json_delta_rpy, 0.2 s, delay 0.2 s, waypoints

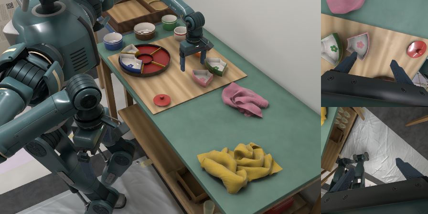R 304 -372 328, 0 0 -100, 0 -100 0, 110. L 430 340 118, -1 0 -100, -74 -67 1, 90. Base. Camera 598 -861 994, -19 71 -68, 97 23 -3

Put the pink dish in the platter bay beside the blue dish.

{"left": {"position": {"x": 47.2, "y": 41.0, "z": -29.1}, "rotation": {"roll": -0.4, "pitch": -0.3, "yaw": 0.2}}, "base": {"forward": -0.1, "left": -0.1, "turn_left": 0.0}}
